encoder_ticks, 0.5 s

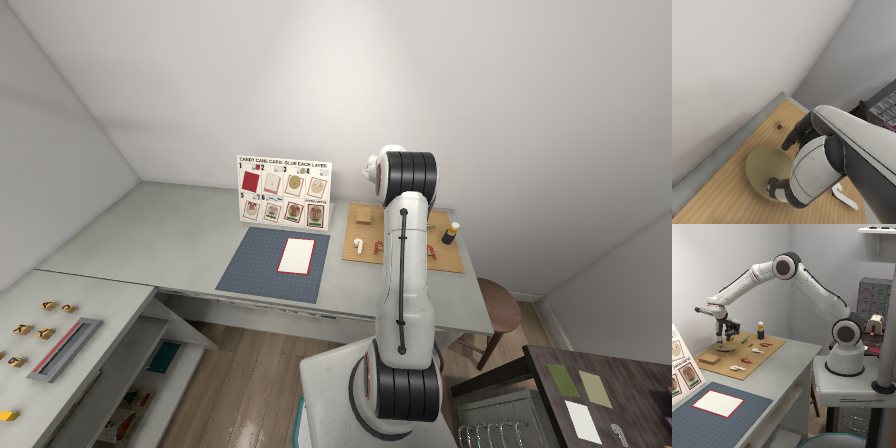R joints 19 42 83 -64 66 99, 660 -349 860, 11 -3 -99, -29 -96 0, 35, tips 22 28 176, 22 108 178, 9 61 100, -14 57 88, -30 57 79. Torso joints 498. Base. Camera 19 132 1566, 66 -20 -73, -29 -96 0
2269,2528,2995,1325,2794,3171,35,22,28,176,22,108,178,9,61,100,-14,57,88,-30,57,79,498,0,0,2048

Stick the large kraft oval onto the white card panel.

2267,2524,2999,1325,2797,3171,48,22,18,177,22,114,178,9,62,105,-14,57,94,-30,56,84,498,0,0,2048
